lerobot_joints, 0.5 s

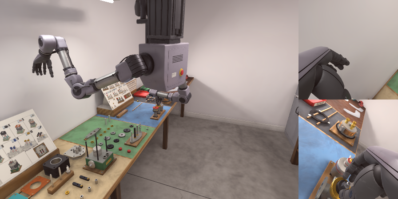R joints -10 20 102 -17 -88 85, 359 -480 950, 0 0 -100, 17 -99 0, 22, tips 14 28 124, 22 64 125, 5 67 125, -11 40 63, -27 38 56. L joints 56 27 95 28 -114 3, 593 425 1370, 0 0 -100, -100 0 0, 96, tips 15 12 123, 26 -105 124, 5 -106 125, -16 -106 122, -40 -102 103. Torso joints 789. Base. Camera -585 944 1618, 56 -75 -35, -80 -60 0
{"right_j1.pos": -9.8, "right_j2.pos": 20.3, "right_j3.pos": 102.2, "right_j4.pos": -16.8, "right_j5.pos": -88.1, "right_j6.pos": 84.6, "right_grip.pos": 23, "right_thumb_x.pos": 14.0, "right_thumb_y.pos": 28.0, "right_thumb_z.pos": 124.4, "right_index_x.pos": 22.0, "right_index_y.pos": 64.2, "right_index_z.pos": 125.2, "right_middle_x.pos": 5.0, "right_middle_y.pos": 66.6, "right_middle_z.pos": 124.8, "right_ring_x.pos": -11.4, "right_ring_y.pos": 40.0, "right_ring_z.pos": 62.7, "right_little_x.pos": -27.2, "right_little_y.pos": 38.1, "right_little_z.pos": 56.3, "left_j1.pos": 56.4, "left_j2.pos": 26.5, "left_j3.pos": 95.4, "left_j4.pos": 27.6, "left_j5.pos": -114.2, "left_j6.pos": 2.7, "left_grip.pos": 100, "left_thumb_x.pos": 15.0, "left_thumb_y.pos": 12.0, "left_thumb_z.pos": 123.1, "left_index_x.pos": 25.9, "left_index_y.pos": -105.4, "left_index_z.pos": 124.4, "left_middle_x.pos": 5.0, "left_middle_y.pos": -106.2, "left_middle_z.pos": 125.3, "left_ring_x.pos": -16.1, "left_ring_y.pos": -106.3, "left_ring_z.pos": 121.7, "left_little_x.pos": -39.7, "left_little_y.pos": -102.0, "left_little_z.pos": 103.2, "t1.pos": 788.5, "forward.pos": 0.0, "left.pos": 0.0, "turn_left.pos": 0.0}

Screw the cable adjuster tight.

{"right_j1.pos": -29.0, "right_j2.pos": 43.7, "right_j3.pos": 109.5, "right_j4.pos": 13.1, "right_j5.pos": -46.4, "right_j6.pos": 44.5, "right_grip.pos": 22, "right_thumb_x.pos": 14.1, "right_thumb_y.pos": 28.2, "right_thumb_z.pos": 124.4, "right_index_x.pos": 21.7, "right_index_y.pos": 64.7, "right_index_z.pos": 125.5, "right_middle_x.pos": 5.0, "right_middle_y.pos": 65.1, "right_middle_z.pos": 125.2, "right_ring_x.pos": -11.5, "right_ring_y.pos": 40.5, "right_ring_z.pos": 65.1, "right_little_x.pos": -27.4, "right_little_y.pos": 37.7, "right_little_z.pos": 58.9, "left_j1.pos": 56.3, "left_j2.pos": 26.5, "left_j3.pos": 95.5, "left_j4.pos": 27.5, "left_j5.pos": -114.2, "left_j6.pos": 2.7, "left_grip.pos": 100, "left_thumb_x.pos": 15.0, "left_thumb_y.pos": 11.9, "left_thumb_z.pos": 123.1, "left_index_x.pos": 25.9, "left_index_y.pos": -105.4, "left_index_z.pos": 124.4, "left_middle_x.pos": 5.0, "left_middle_y.pos": -106.2, "left_middle_z.pos": 125.3, "left_ring_x.pos": -16.1, "left_ring_y.pos": -106.3, "left_ring_z.pos": 121.7, "left_little_x.pos": -39.7, "left_little_y.pos": -102.0, "left_little_z.pos": 103.2, "t1.pos": 788.6, "forward.pos": -0.1, "left.pos": -0.1, "turn_left.pos": 0.0}
